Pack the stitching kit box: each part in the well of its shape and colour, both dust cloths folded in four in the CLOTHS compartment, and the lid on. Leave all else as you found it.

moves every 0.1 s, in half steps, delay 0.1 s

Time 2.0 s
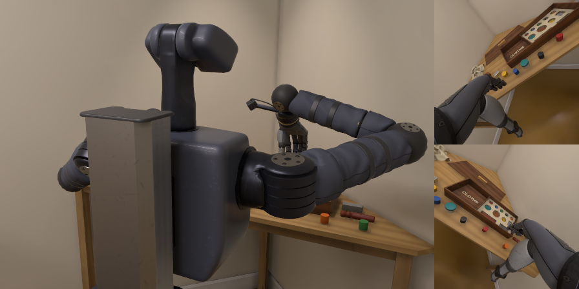C513 R553573530500600500544500590096t515488623i521606624m504606625r487607622l472604602e604544460 L467594551500600500456500410096t515512623i521394624m504394625r488393622l472396602e389590532

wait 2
Ri501500500r500489501l500498501
Ri502500500m501500500r500458494l502476507
Ri502500500m502500500r502437467l506446496
Rm502500500r503450448l507439468
Rl505462455
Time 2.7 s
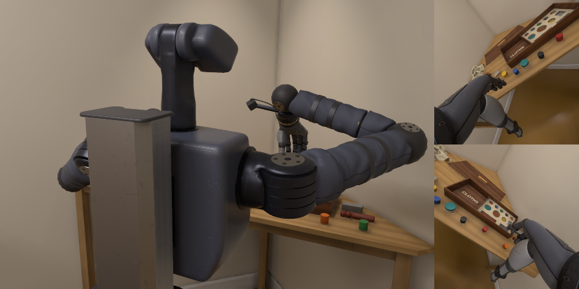C513 R553573530500600500544500590096t515488623i523605624m505606625r488549602l476561605e604544460 L467594551500600500456500410096t515512623i521394624m504394625r488393622l472396602e389590532

Rl501489465
Rl500501487
Rr500500498l501500496
Rr500501496l501501497
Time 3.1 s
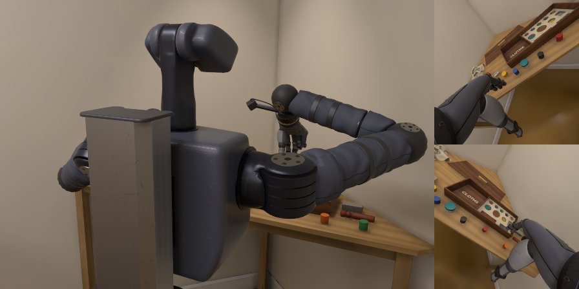C513 R553573530500600500544500590096t515488623i523606624m506606625r490539571l478538563e604544460 L467594551500600500456500410096t515512623i521394624m504394625r488393622l472396602e389590532

Rl500501497 Li501500500r500511501l500502501
Rr500501497 Li502500500m501500500r500542494l502524507
Li502500500m502500500r502563467l506554496
Lr503550448l507561468
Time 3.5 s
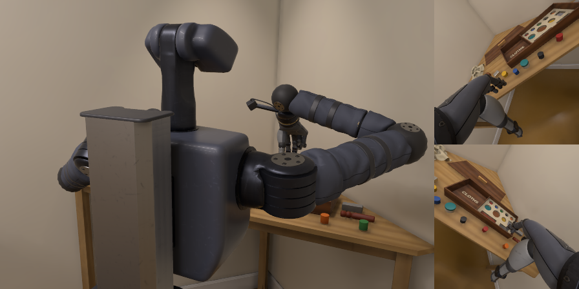C513 R553573530500600500544500590096t515488623i523606624m506606625r490540566l479539560e604544460 L467594551500600500456500410096t515512623i522395624m505394625r487424620l473412608e389590532

Ll505538455
Ll501511465
Ll500500486
Lr500499495l500499494
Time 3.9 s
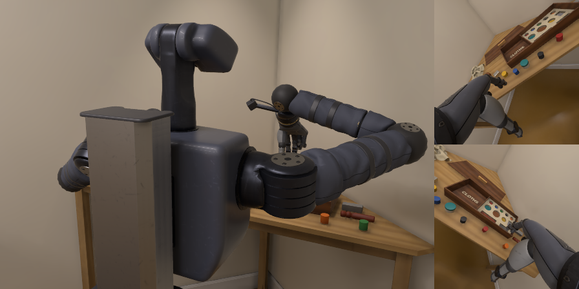C513 R553573530500600500544500590096t515488623i523606624m506606625r490540566l479539560e604544460 L467594551500600500456500410096t515512623i523394624m506394625r490460571l479463566e389590532

R500496500 L500496500
R500486500e500486500 L500486500r500500498e500486500
R500472500e500472500 L500472500r500500499l500499499e498472499
R500460500e500460500 L500460500e500460500
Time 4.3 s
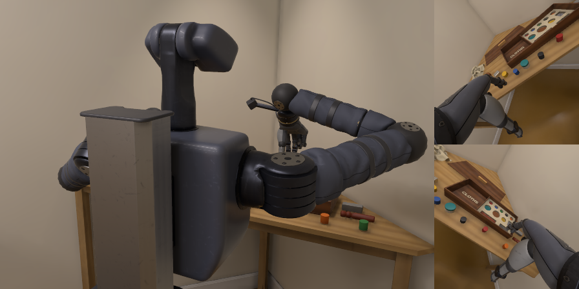C513 R553572530500600500544500590096t515488623i523606624m506606625r490540566l479539560e604543460 L467592551500600500456500410096t515512623i523394624m506394625r490460567l479462560e389589533

R500452497e500456500 L500452497e502456504
R500448500e499456502 L501448498e505456506
R500454500e499458502 L500454500e503458502
R500460500e500458500 L499460502e498460499
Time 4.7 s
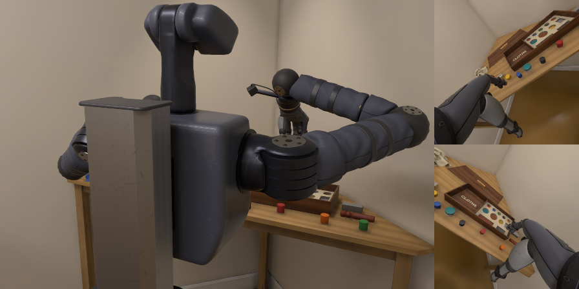C513 R553561530500600500544500590096t515488623i523606624m506606625r490540566l479539560e604534460 L467582551500600500456500410096t515512623i523394624m506394625r490460566l478461559e390580533

R500462500e501460498 L500462500e498460499
R500460500e500460500 L500462500e498460499
R500458500e500460500 L500458500e500460500
R500460500e500460500 L500460500e500460500
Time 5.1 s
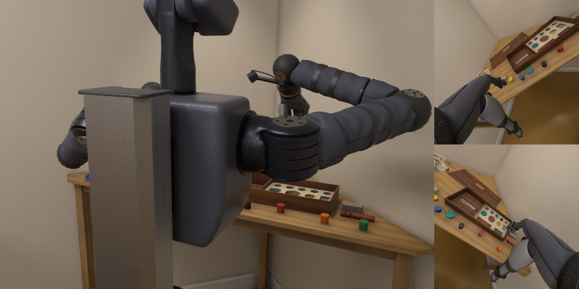C513 R553551530500600500544500590096t515488623i523606624m506606625r490540566l479539560e604522460 L467572551500600500456500410096t515512623i523394624m506394625r490460566l478461559e390568533

R500462500e500460500 L500460500e500460500
R500460500e500460500 L500460500e500460500
R500458500e500460500 L500460500e500460500
R500464497e501462498 L500464500e497462498
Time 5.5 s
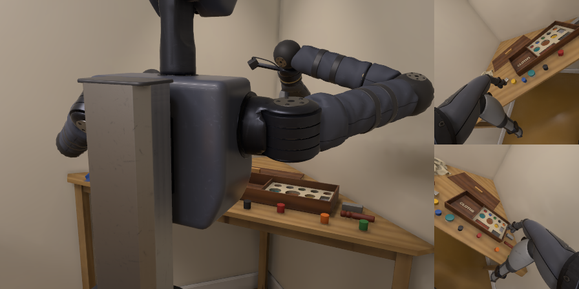C513 R553544530500600500544500590096t515488623i523606624m506606625r490540566l479539560e604516460 L467564551500600500456500410096t515512623i523394624m506394625r490460566l478461559e390562533

R500476497e501468498 L498476499e493468493
R500490500 L500490497e495484494
hold
hold
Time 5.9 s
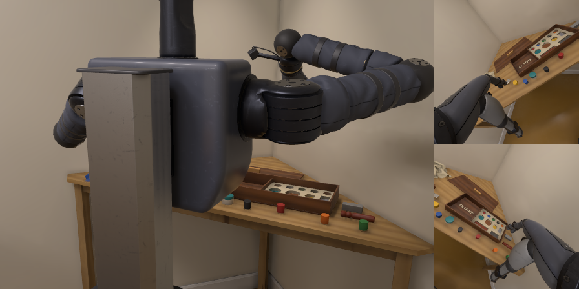C513 R552538530500600500544500590096t515488623i523606624m506606625r490540566l479539560e604509460 L467559551500600500456500410096t515512623i523394624m506394625r490460566l478461559e389555532

hold
hold
R501504496500496500500 L500500500500504500500t500499500e491492499
R501510491500492500500i500498501 L500504497500508500500i501502501e480484493
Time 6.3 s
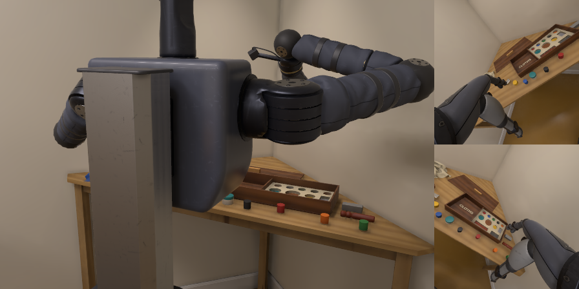C513 R553538530500600500543500590096t515488623i523606624m506606625r490540566l479539560e605510459 L467559551500600500456500410096t515512623i523394624m506394625r490460566l478461559e388555532

R504518483500486500500t500505501i500496501m500497500l500500499 L499508494500514500500t500495501i500504501m500503500r500500499e468476487
R505528476500480500500t500503501 L499512492500520500500t500496501i500504501r499500500e458472483
R507536470500476500500t500509502i500494501m500494500 L499516487500526500500t500494502m500502500e459478478
R508538469500472500500t500518504i500489502m500490501r500500497l501500498 L499518487500528500500t500497500i500503500m500504500
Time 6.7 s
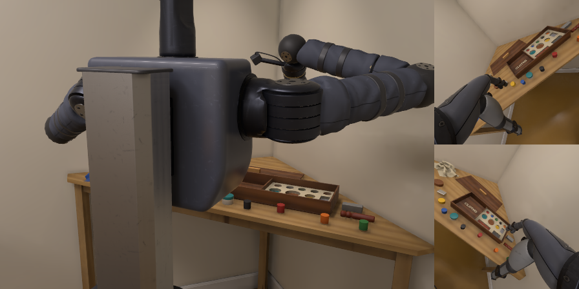C513 R553542527500600500534500594096t515491624i523602625m506604625r490540566l478539559e607512455 L467561550500600500447500415096t515508624i523398625m506396625r490460566l478461559e383551530

R509542467500470500500t500502500i501500500m500499500r499500500l501500500 L498518489501530498500t500496501i500502500m500502500
R509542467500470500500t500507500i500498500m500497500r500500499l500500499 L498518489500530497500t500488502i500505502m500506501r501500498l501500499
R507542466500470500500t500493498i500502499r500500502l500500502 L499518487498530499500t500499500i500501500m500501500r501500500l501500500
R507542466499470502500t500497498i500498499m500496499l500500501 L501518488500530500500t500490501i500506501m500506500r500500499l501500499
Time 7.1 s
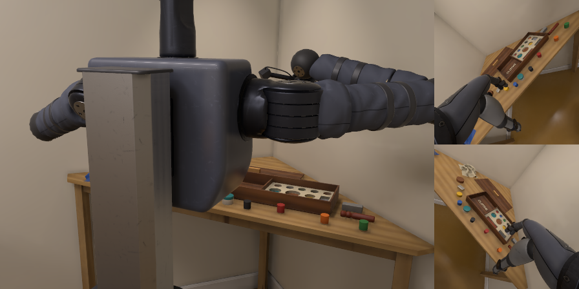C513 R555552520501600500512500599083t515500626i524597626m506599626r490540565l479539558e612519443 L467565548500600500429500429087t515502625i523401626m506400625r490460566l478461559e375548524

R508542469500470503500t500497498i500498499m500497500 L500518490500530500500t500505499i500498499m500502500r500500501l500500501
R508542469502470501500t500502499i500497499m500496500 L498520489500530500500t500501499i501502498m500505500
R509542467500470500500t500504500i500497500 L498520489500530500500m500504499
R507542466500470500500t500510501i500495501m500494500r500500499l500500499 L498518489500530500500t500500499m500504500
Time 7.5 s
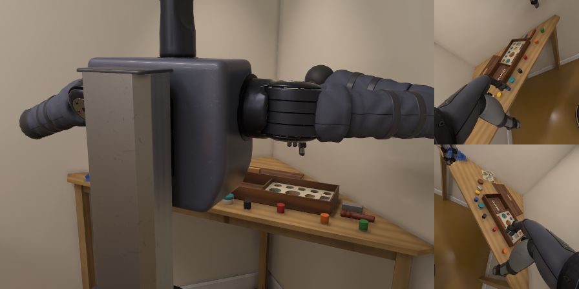C513 R557562512500600500486500599079t515499624i523593625m506593625r490540566l479539559e615525426 L466570545500600500413500450079t515500625i524407627m506405626r490460566l479461560e369545519

R507542466500470500500t500504500i500497500m500497500r500499500l501500500 L498518489500530500500t500498499m500504500
R509542467500470500500t500509500i500495500m500496500r500500499l500500499 L499518487500530500500t500497499i500503499m500505500
R509542467499470502500t501522499i500488500m500490499r500500497l500501498 L501518488498530499500t500496500i500504500
R508542469499470502500t500503500i500496500m500495500r500501500l500500501 L500520490498530499500t500494500i500505500m501505500
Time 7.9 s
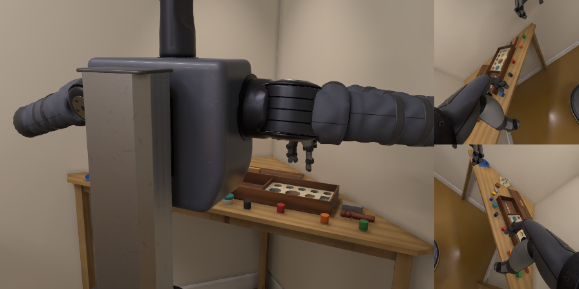C513 R558572504500600500464500593065t515508625i523587625m506588625r490540565l479539559e614527415 L466574542500600500404500472072t515497624i524410625m506411625r490460566l479461560e368544518

R508542469500470500500t500506500i500495500m500494500r500501500l501500500 L498520489500528500500m500502500
R509542467500470500500t499493500i500501500m500499501r500500502l500500501 L499520487500530500500t500484500i499508500m500507500r500500498l500500498
R509542467500470500500l500500501 L499520487500530500500t500495500i500505500m500504500r499500500l501500500
R509542467500470500500t500499500i501500500 L498520489500530500500t500488499i499507500m500507499r500500499l500500499
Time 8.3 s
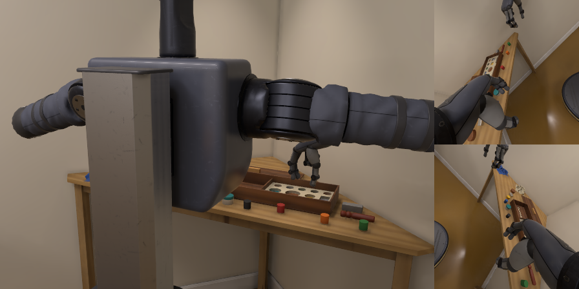C513 R560581497500600500443500582052t515514625i523582626m506582626r490540565l479539559e613528408 L466578540500600500400500494054t515486624i524417625m506417625r490460565l479461559e368546517

R509542467500468500500t500501500i500498500m500498500 L498518489500530500500t500501500i500502500m500502500r500500501l500500501
R506542467500470500500t500503500i500496500m500496500 L500518490500530500500t500493500i500504500m500504500r500500499l500500499
R505538472500474500500t500504499i500498499m500497499l500500499 L500516490500526500500t500502501i500501500m500502501r500500501l500500501
R507532476500476500500t501513498i500494499m500493498r500500497l500500497 L499514492500522500500t500495500i500503500m500502500r500500499l501500500
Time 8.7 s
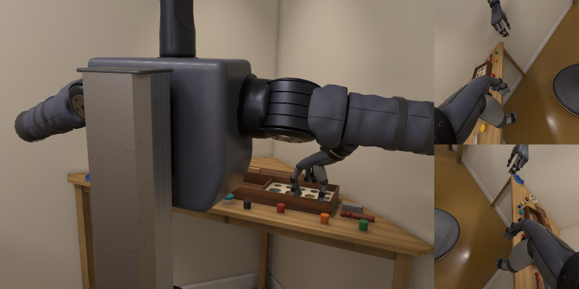C513 R561589490500600500428500569051t515514625i524580626m506580626r490540566l479539560e613528404 L466582537500600500401500514047t515483624i523421626m506421625r490460565l478461559e369548518

R506522482500482500500t500503500i500498500m500498500r499500500l501500500 L500510493500516500500t500503500i500501500r500500501
R503512490500490500500t500497501m500500501r500500501 L501506496500510500500
R499506494t499494501 Ll500500501
hold
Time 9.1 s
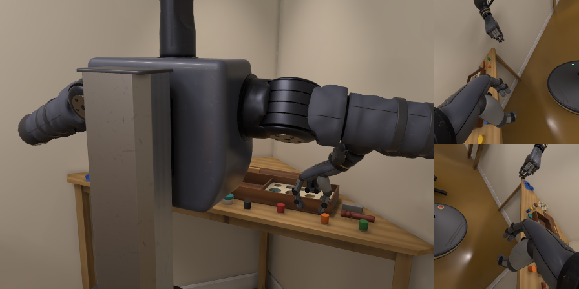C513 R563594487500600501419499559042t515519624i524577625m506576625r490540566l479539559e612529403 L466584536500600500404500527045t515482624i523423626m506423625r490460566l479461559e371550518

hold
hold
B503500500
B512500500
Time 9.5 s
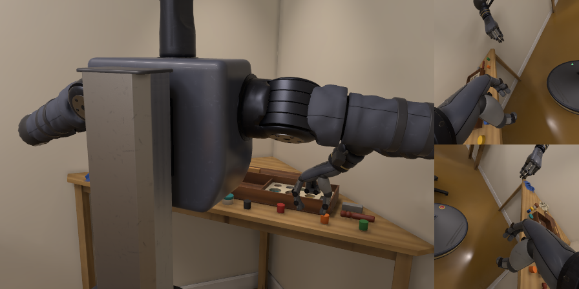C513 R562595486500600500419500559046t515516625i524577625m506577626r490540566l479539560e612529403 L466584536500600500404500527046t515484624i523423626m506423625r490460566l479461560e371550518

B525500500
L503504507 B537500499
B547500499
B555500499
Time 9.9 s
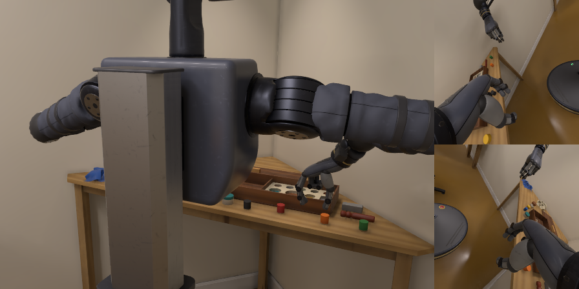C513 R569594500500600501419499559046t515516625i524577625m506577626r490540566l479539560e619529416 L473584550500600501404500527046t515484624i523423626m506423625r490460566l479461560e378550532

B560500499
B562500499
B561500499
B558500499
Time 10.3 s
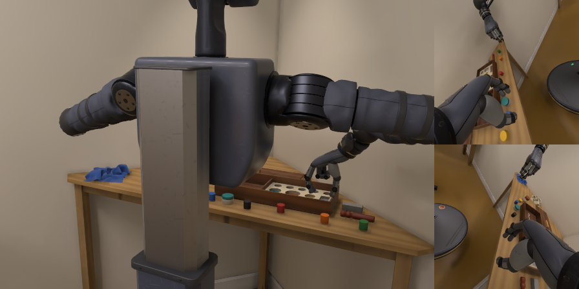C513 R580595521500600500419500559046t515516625i524577625m506577626r490540566l479539560e628529434 L483585571500600500404500527046t515484624i523423626m506423625r490460566l479461560e387550551

B551500499
B542500499
B531500499
B519500499
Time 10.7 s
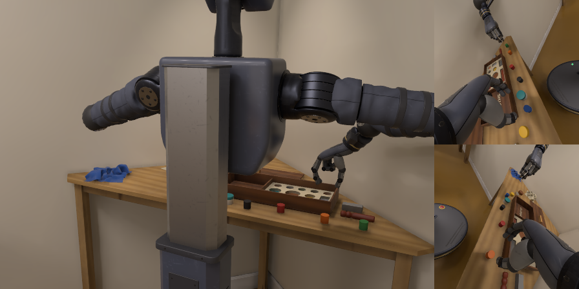C513 R590595541499600500420500559046t515516625i524577625m506577626r490540566l479539560e639529457 L494585592500600500404500528046t515484624i523423626m506423625r490460566l479461560e398550574

hold
hold
hold
hold
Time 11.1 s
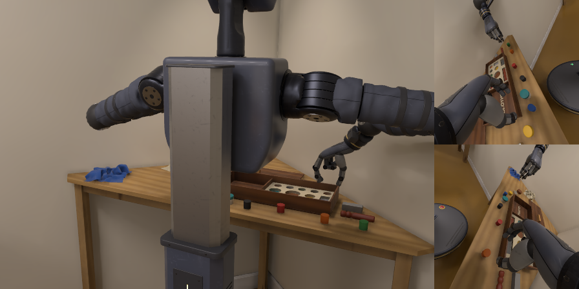C513 R590594542500600500420499560046t515516625i524577625m506577626r490540566l479539560e640529458 L494584592500600500404500528046t515484624i523423626m506423625r490460566l479461560e399550576

hold
hold
hold
hold
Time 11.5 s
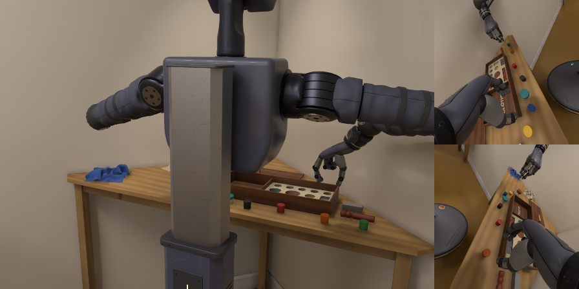C513 R591595542500600500420500560046t515516625i524577625m506577626r490540566l479539560e640529458 L494585593500600500404500528046t515484624i523423626m506423625r490460566l479461560e399550576

R498506499500502500500
R500514500500506500500
R499526502500512500500
R499536502500518500500t500501500
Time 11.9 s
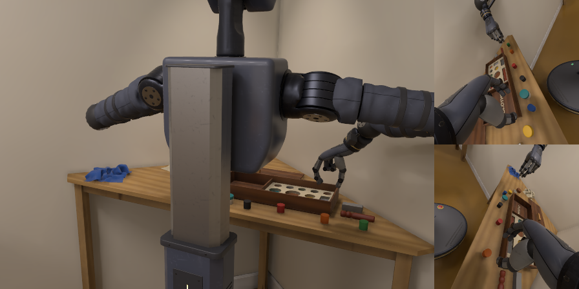C513 R591597542500600500422500562046t515516625i524577625m506577626r490540566l479539560e640529458 L494585593500600500404500528046t515484624i523423626m506423625r490460566l479461560e399550576

R498546499500524500500
R498550499500526500500
R497552500500526500500
R499554502501524498500
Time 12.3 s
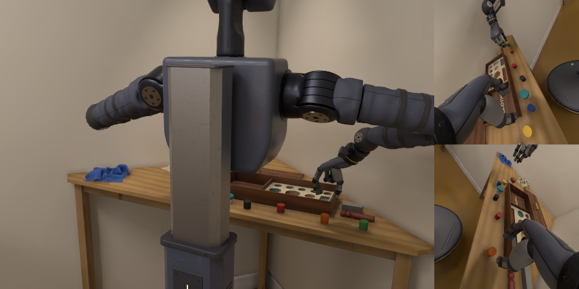C513 R590609542499600500436500577045t515517625i524577625m506577626r490540566l479539560e639533459 L494584592500600500404500528046t515484624i523423626m506423625r490460566l479461560e399550576

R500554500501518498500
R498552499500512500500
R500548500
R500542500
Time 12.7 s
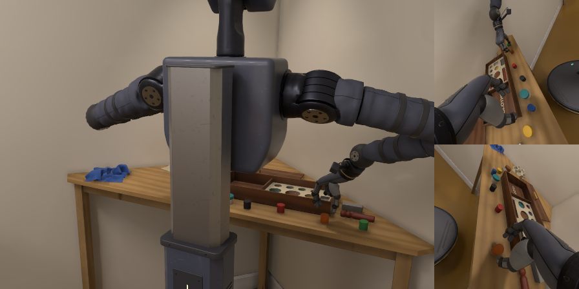C513 R590619542500600500444500583045t515517625i524577625m506577626r490540566l479539560e639536460 L494585593500600500404500528046t515484624i523423626m506423625r490460566l479461560e399550576

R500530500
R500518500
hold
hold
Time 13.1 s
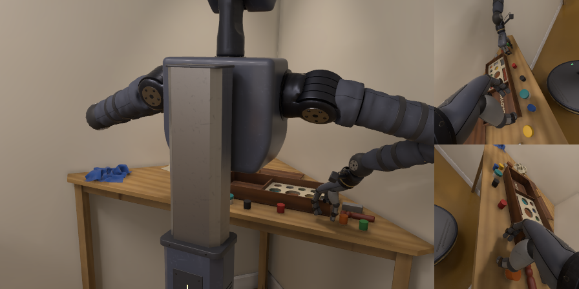C513 R590625543500600500444500583045t515517625i524577625m506577626r490540566l479539560e639539462 L494585593500600500404500528046t515484624i523423626m506423625r490460566l479461560e399550576

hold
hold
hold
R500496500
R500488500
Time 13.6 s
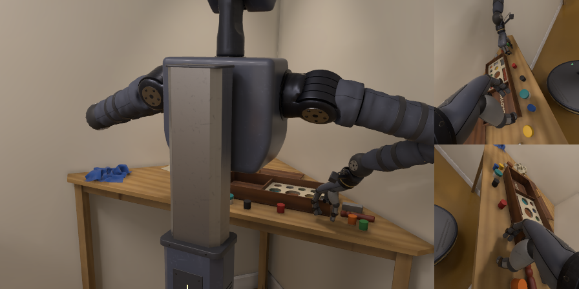C513 R590625543500600500444500583045t515517625i524577625m506577626r490540566l479539560e639540462 L494585593500600500404500528046t515484624i523423626m506423625r490460566l479461560e399550576

R500478500
R500470500
R500462500
R501460498500502500500
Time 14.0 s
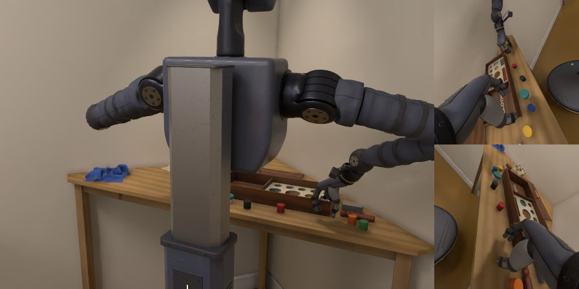C513 R590620543500600500444500583045t515517625i524577625m506577626r490540566l479539560e639538461 L494585593500600500404500528046t515484624i523423626m506423625r490460566l479461560e399550576

R506466499500506497500
R508474499500508497500
R514486500501514498500
R517494500502520497500
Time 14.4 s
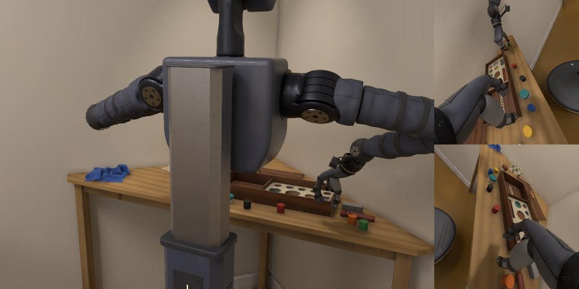C513 R591613542501600500447501585045t515517625i524577625m506577626r490540566l479539560e639534458 L494585593500600500404500528046t515484624i523423626m506423625r490460566l479461560e399550576

R520500500501522496500
R520500500501522496500
R521500498502522494500
R521500498502522494500
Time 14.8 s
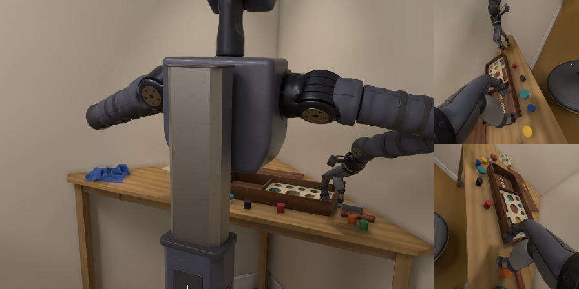C513 R596612542504600501463501593045t515517625i524577625m506577626r490540566l479539560e638533455 L494585593500600500404500528046t515484624i523423626m506423625r490460566l479461560e399550576

R521500498501522496500
R520500500501520496500
R520500500499520494500
R520500500501522496500
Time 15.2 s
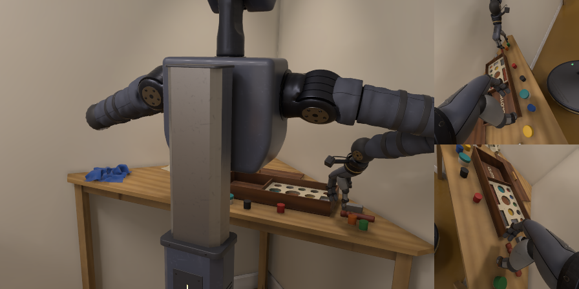C513 R601612542508600500479502598045t515517625i524577625m506577626r490540566l479539560e638533453 L494585593500600500404500528046t515484624i523423626m506423625r490460566l479461560e399550576

R520500500502522494500
R521500498500522493500
R520500500502522494500
R520500500501522496500
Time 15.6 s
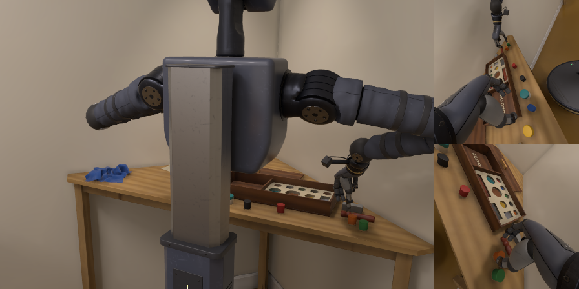C513 R605612542512599499493502600045t515517625i524577625m506577626r490540566l479539560e638533453 L494585593500600500404500528046t515484624i523423626m506423625r490460566l479461560e399550576

R520500500501520496500
R520502500501520496500
R518506498501522496500
R516508499502520494500
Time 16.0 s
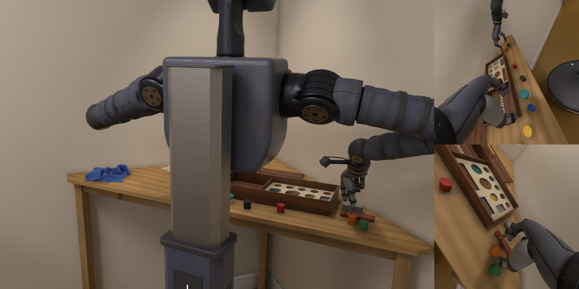C513 R610612541515599498510501600045t515517625i524577625m506577626r490540566l479539560e638534453 L494585593500600500404500528046t515484624i523423626m506423625r490460566l479461560e399550576

R510516500501512496500
R507520500e500508510
R503518500e503500510
R502512501e501502506
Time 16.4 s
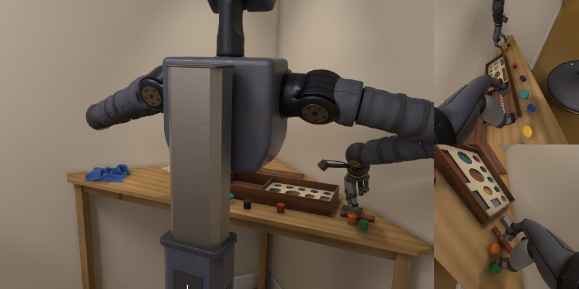C513 R612616541517598497520500598045t515517625i524577625m506577626r490540566l479539560e638536455 L494585593500600500404500528046t515484624i523423626m506423625r490460566l479461560e399550576

R500506500
hold
R500500500
hold
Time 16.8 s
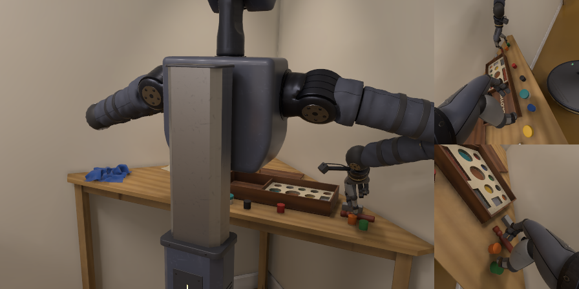C513 R612617541517598497519500598045t515517625i524577625m506577626r490540566l479539560e638536456 L494585593500600500404500528046t515484624i523423626m506423625r490460566l479461560e399550576

hold
R500502500
R500504500
R500506500
R498510499
R498512499
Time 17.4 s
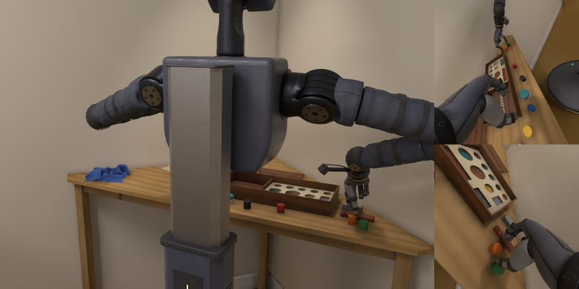C513 R612618541517598497519500598045t515517625i524577625m506577626r490540566l479539560e638537456 L494585593500600500404500528046t515484624i523423626m506423625r490460566l479461560e399550576

R500512500
R500512500
R500514500
R500514500
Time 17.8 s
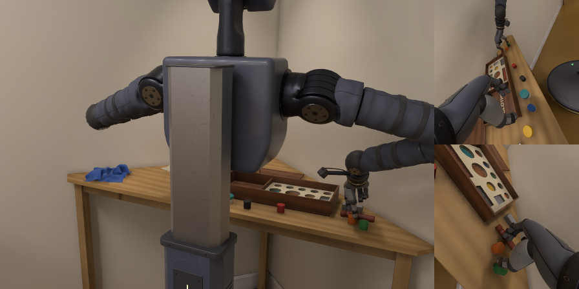C513 R612621541517598497519500598045t515517625i524577625m506577626r490540566l479539560e638538456 L494585593500600500404500528046t515484624i523423626m506423625r490460566l479461560e399550576

R500514500
R500512500
R500510500
R500506500
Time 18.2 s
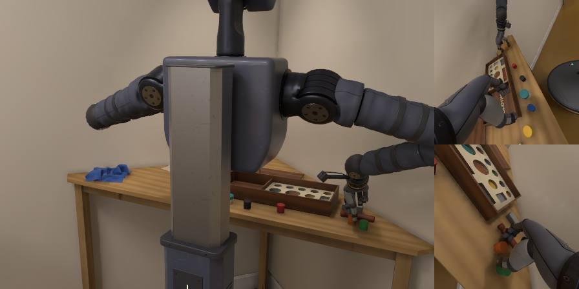C513 R612625541517598497519500598045t515517625i524577625m506577626r490540566l479539560e638540457 L494585593500600500404500528046t515484624i523423626m506423625r490460566l479461560e399550576

R500504500
hold
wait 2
Rt500506500i500495500m500494500
hold
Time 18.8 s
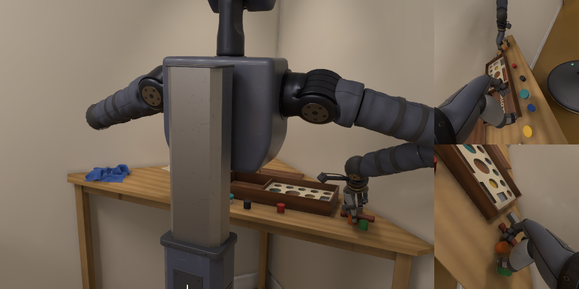C513 R612625541517598497519500598044t515517625i524577625m506577626r490540566l479539560e638540457 L494585593500600500404500528046t515484624i523423626m506423625r490460566l479461560e399550576

Rt500505500i500495500m500494500
Rt500505500i500495500m500494500
Rt500505500i500495500m500494500
Rt500505500i500495500m500494500
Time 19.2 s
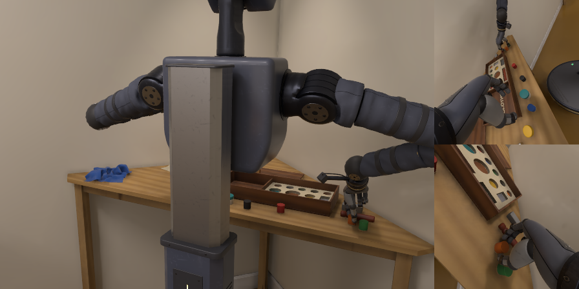C513 R612625541517598497519500598029t515524625i524570625m506568626r490540566l479539560e638540457 L494585593500600500404500528046t515484624i523423626m506423625r490460566l479461560e399550576

Rt500506500i500495500m500494500
Rt500506500i500495500m500494500
Rt500502499i500499500m500498499
Rt500507498i499498499m500497498r500500499l500500499
